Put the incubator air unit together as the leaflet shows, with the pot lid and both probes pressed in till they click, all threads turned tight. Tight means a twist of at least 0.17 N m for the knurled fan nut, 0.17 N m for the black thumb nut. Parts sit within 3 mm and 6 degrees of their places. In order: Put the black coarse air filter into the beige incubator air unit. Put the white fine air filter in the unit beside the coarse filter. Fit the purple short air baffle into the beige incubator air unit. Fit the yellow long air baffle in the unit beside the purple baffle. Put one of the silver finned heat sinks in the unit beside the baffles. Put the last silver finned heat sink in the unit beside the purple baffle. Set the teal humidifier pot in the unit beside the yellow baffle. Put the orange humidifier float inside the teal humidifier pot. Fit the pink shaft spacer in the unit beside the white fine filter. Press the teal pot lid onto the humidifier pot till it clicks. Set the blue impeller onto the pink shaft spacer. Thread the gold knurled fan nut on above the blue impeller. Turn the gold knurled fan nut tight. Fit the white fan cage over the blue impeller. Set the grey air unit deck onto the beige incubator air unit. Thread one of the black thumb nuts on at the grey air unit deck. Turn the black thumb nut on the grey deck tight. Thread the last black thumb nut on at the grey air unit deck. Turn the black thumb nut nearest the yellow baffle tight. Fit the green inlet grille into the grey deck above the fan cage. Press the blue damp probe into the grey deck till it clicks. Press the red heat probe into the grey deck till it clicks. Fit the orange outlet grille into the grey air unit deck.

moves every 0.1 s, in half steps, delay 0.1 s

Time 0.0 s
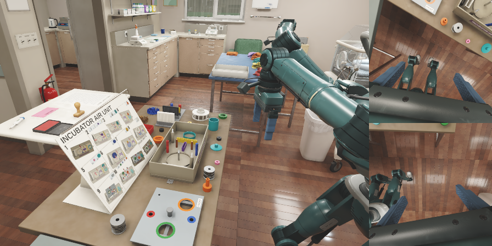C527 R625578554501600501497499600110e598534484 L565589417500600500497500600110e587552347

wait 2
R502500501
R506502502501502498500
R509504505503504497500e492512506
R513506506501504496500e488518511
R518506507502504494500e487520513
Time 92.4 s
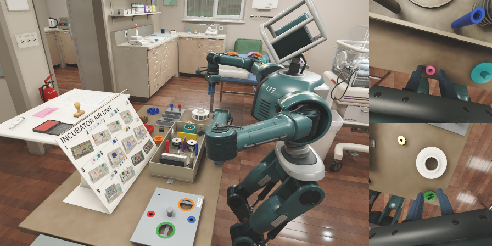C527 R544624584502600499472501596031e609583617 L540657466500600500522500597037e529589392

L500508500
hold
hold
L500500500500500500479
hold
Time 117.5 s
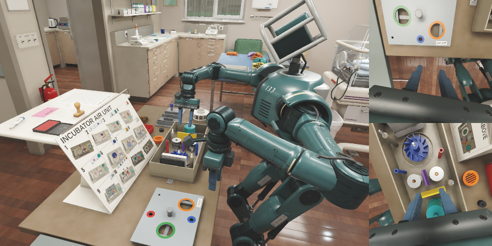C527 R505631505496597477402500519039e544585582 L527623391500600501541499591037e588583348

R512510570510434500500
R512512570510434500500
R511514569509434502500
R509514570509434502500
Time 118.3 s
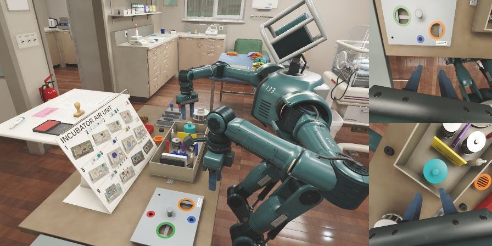C527 R510637534509599492427501432039e555586594 L527623391500600501541499591037e588583348

R508522569508434506500
R507524570506434508500
R505528569504434508500
R505530569504434508500
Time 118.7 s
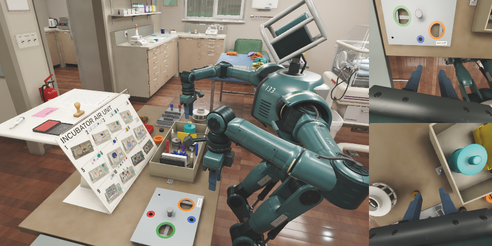C527 R511642548506600498466501406039e562588600 L527622391500600501541499591037e588583348

R505536563504440508500
R505540551502450507500
R503534534501464506500e524500515
R501518514e512496507
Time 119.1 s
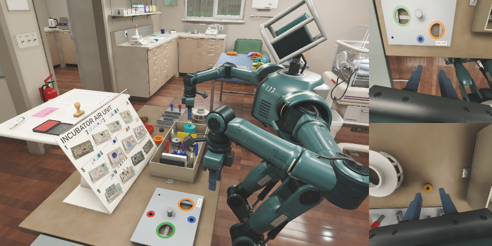C527 R513649559502600501502501400039e570590605 L527622391500600501541499591037e588583348

hold
R500500500
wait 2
R499520502
R499538502
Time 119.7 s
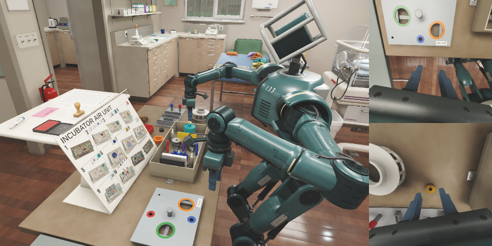C527 R512650559501600501504501400039e570590606 L527623391500600501541499591037e588583348

R500546500
R498538499
R500522500
R500508500
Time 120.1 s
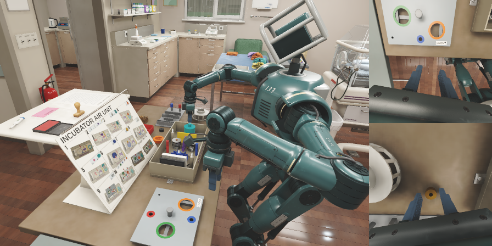C527 R512659560501600501504501400039e570593605 L527622391500600501541499591037e588583348

hold
hold
R500500500500498500461
hold
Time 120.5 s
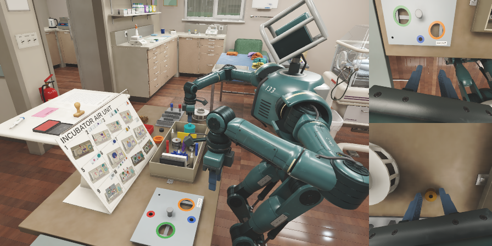C527 R512659560501600501504501400037e570593605 L527623391500600501541499591037e588583348

hold
hold
hold
hold
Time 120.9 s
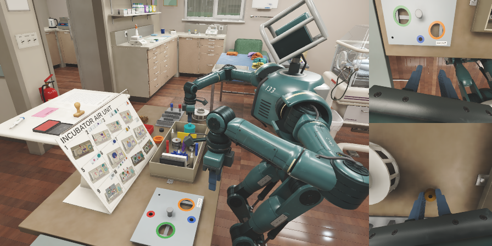C527 R512659560501600501505501400023e570593605 L527622391500600501541499591037e588583348

R500494497
R499458492
R497420479
R493404455
R491412430
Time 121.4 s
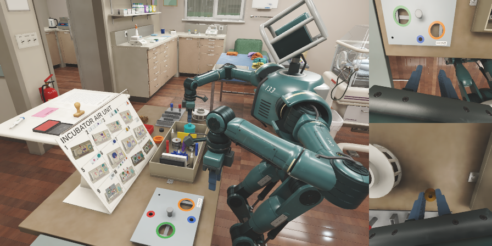C527 R512648557501600501505501400023e567589604 L527622391500600501541499591037e588583348

R487428406e436470455
R484444391
R483464382
R483476379498502499500
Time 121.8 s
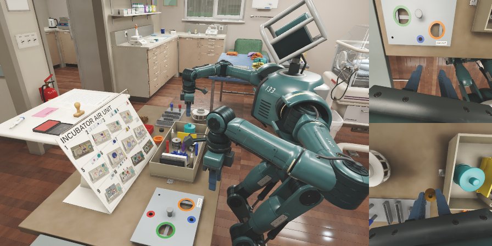C527 R509634537501600501505501400023e553584592 L527623391500600501541499591037e588583348

R484486378
R483492377e439488408
R481500375
R483506379
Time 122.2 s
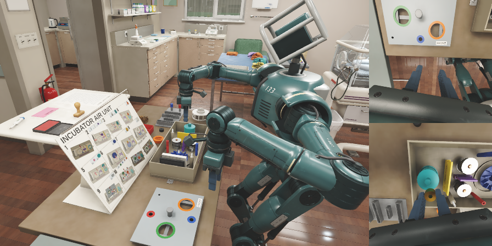C527 R505632511502600501504501400023e539582572 L527622391500600501541499591037e588583348

R483512379
R483514377
R483520377
R483524382
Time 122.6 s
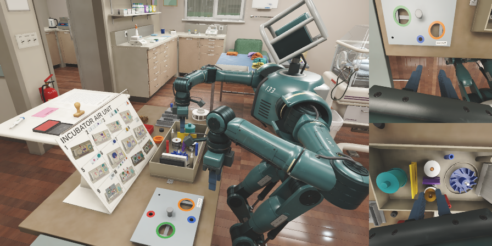C527 R501634486501600501504501400023e532584549 L527622391500600501541499591037e588583348

R487528403e495508402
R489528429e500506425
R494518464
R496508489
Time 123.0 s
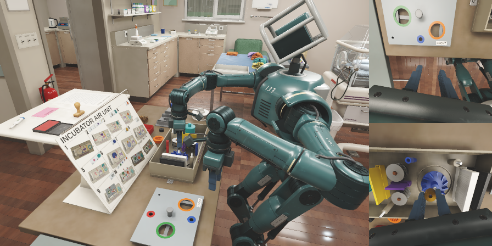C527 R498640467501600501504501400023e532586532 L527623391500600501541499591037e588583348

hold
hold
R500510500
R500520500502498501500
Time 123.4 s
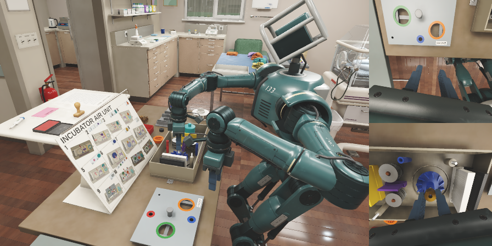C527 R498640467501600501504501400023e532586533 L527622391500600501541499591037e588583348

R500524500
R500520500500508500500
R500512500500548500500
R499504502500592500500
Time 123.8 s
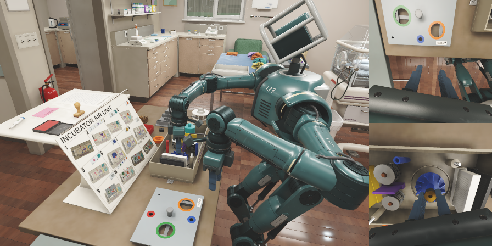C527 R498645467501600501499502400023e532589532 L527622391500600501541499591037e588583348

R499502502500614500500e500502500
R499502502500618500500
R499502502500620500500
R499502502500618500500e500500503
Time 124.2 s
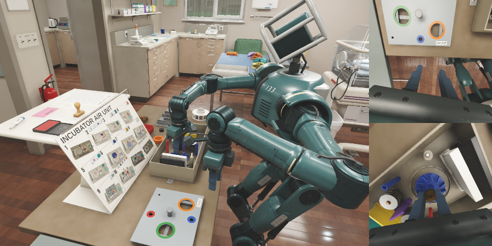C527 R498645467501600502427502431023e532589532 L527622391500600501541499591037e588583348

R499502502500620500500
R499502502500620500500
R499502502500620500500
R499502502500620500500e500502500
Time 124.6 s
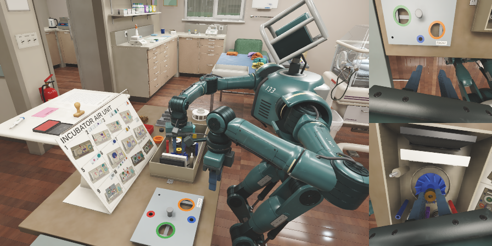C527 R498645467501600501401501511023e532590532 L527622391500600501541499591037e588583348

R500502500500618500500
R500502500500620500500
R500502500500618500500e500504500
R500502500500618500500
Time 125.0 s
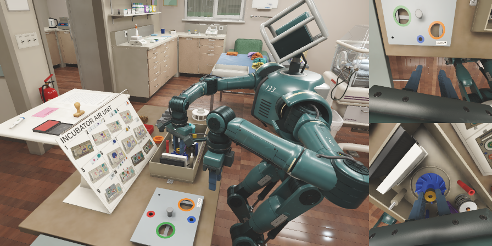C527 R499645467501600501443499582023e532591532 L527623391500600501541499591037e588583348

R500502500500618500500
R500502500500618500500e500504500
R500502500500620500500
R500502500500620500500
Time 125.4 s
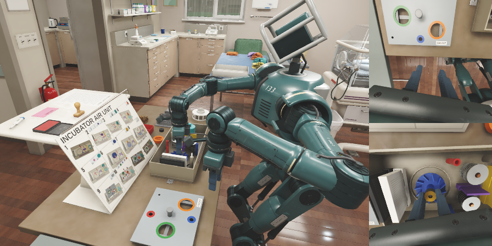C527 R499645467501600501524499597023e532592532 L527623391500600501541499591037e588583348

R500502500498620499500e498502499
R499502502498620499500
R499502502500618500500
R499502502500612500500
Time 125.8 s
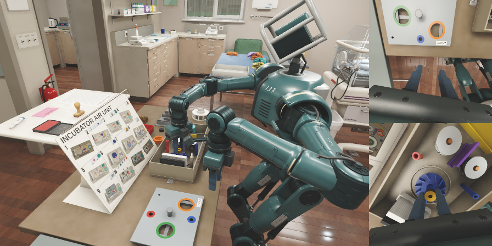C527 R498645466501600500589499545023e532593532 L527622391500600501541499591037e588583348

R499502502500572500500
hold
R500502500500504500500
hold
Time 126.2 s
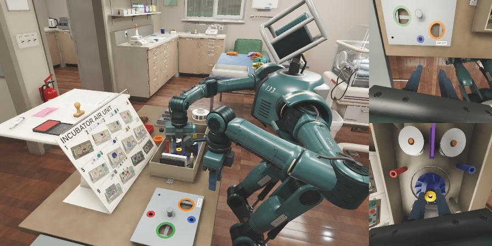C527 R498645466501600500600499505023e532594532 L527622391500600501541499591037e588583348

hold
R499502502500500500510
R499502502500500500507
hold
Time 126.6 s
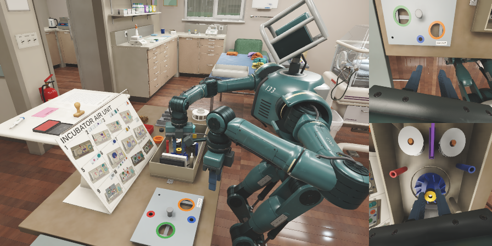C527 R498645467501600500600499504031e532594533 L527623391500600501541499591037e588583348

hold
R501498498500492500500
R501498498500454500500
R501498498500412500500e498488499
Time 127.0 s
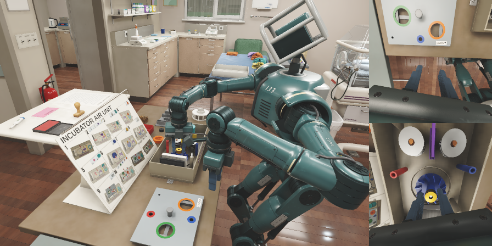C527 R498645467501600500600499509030e532594533 L527622391500600501541499591037e588583348

R500500500500388500500
R500500500500384500500
R502500501500384500500
R502500501500386500500e498492499
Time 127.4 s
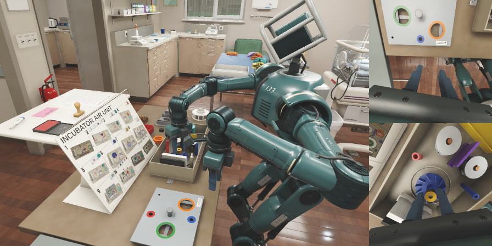C527 R498645467501600501564499577030e532592532 L527622391500600501541499591037e588583348

R500500500500384500500
R499500502500384500500
R500500500500384500500
R499500502500386500500e500494500
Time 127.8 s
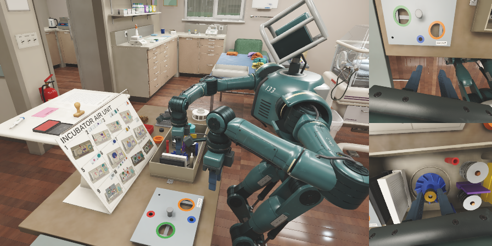C527 R498645467502600501486499599030e532591532 L527622391500600501541499591037e588583348

R500500500500386500500
R500500500500386500500
R500500500500384500500e500490503
R499500502500386500500
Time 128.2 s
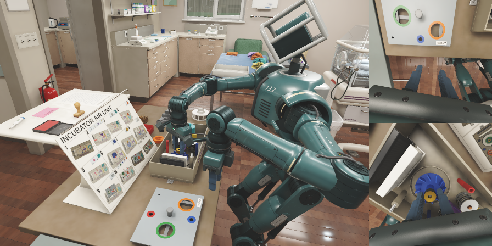C527 R499645467502600502418500557030e532590532 L527623391500600501541499591037e588583348

R499500502500386500500
R500500500500386500500
R498500499499386502500
R498500499499384502500e499492502
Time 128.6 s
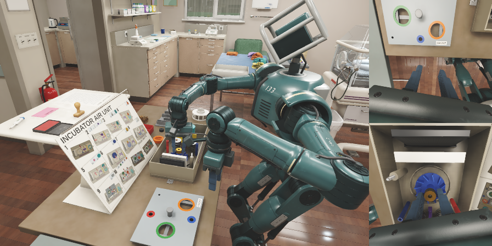C527 R498645467501600502402501479030e532590532 L527622391500600501541499591037e588583348

R500500500500384500500
R500500500500384500500
R501500498500384500500
R498500499500384500500
